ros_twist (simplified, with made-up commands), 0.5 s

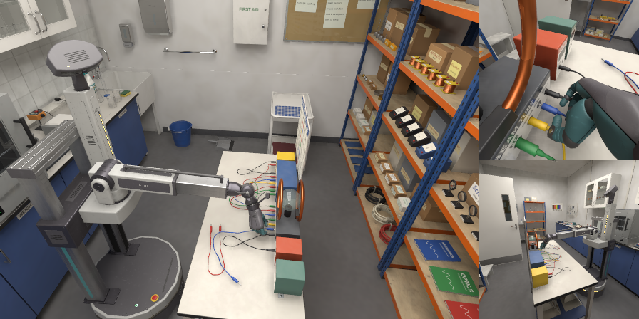R 859 -102 31, 49 16 -86, -5 -98 -21, 6, tips 17 31 104, 18 67 106, 6 36 86, -8 31 78, -18 32 70. Base. Camera 772 -1039 1152, -5 81 -59, 100 6 1

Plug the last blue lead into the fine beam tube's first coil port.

twist: {linear: {x: 0.000, y: 0.000, z: 0.000}, angular: {x: 0.00, y: 0.00, z: 0.00}}
gripper: {position: 0.000}
thumb: {thumb_x: 0.000, thumb_y: 0.005, thumb_z: 0.000}
index: {index_x: 0.002, index_y: -0.013, index_z: -0.003}
middle: {middle_x: 0.000, middle_y: 0.000, middle_z: 0.000}
ring: {ring_x: 0.000, ring_y: 0.000, ring_z: 0.000}
little: {little_x: 0.000, little_y: 0.000, little_z: 0.000}
cmd_vel: {linear: {x: 0.000, y: 0.000}, angular: {z: 0.000}}
